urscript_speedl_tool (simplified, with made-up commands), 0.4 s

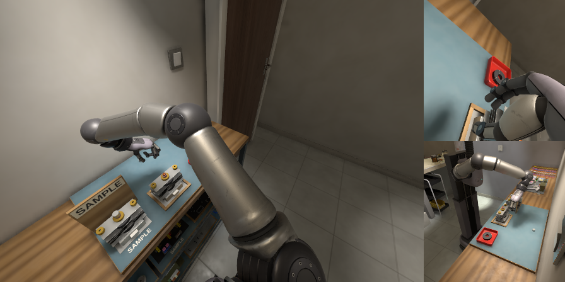R -241 437 391, 0 100 -1, 83 1 56, 29, tips 12 19 105, 20 60 105, 5 60 105, -8 34 55. Base. Camera 584, 0 67 74, 100 0 0

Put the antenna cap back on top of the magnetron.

speedl(in_tool([0.104, -0.010, 0.052, -0.02, 0.00, -1.53]), a=5)
rq_move(165)
set_thumb([0.000, 0.000, 0.000])
set_index([0.000, 0.000, 0.000])
set_middle([0.000, 0.000, 0.000])
set_ring([0.000, 0.000, 0.000])
set_base([0.000, 0.000, 0.000])
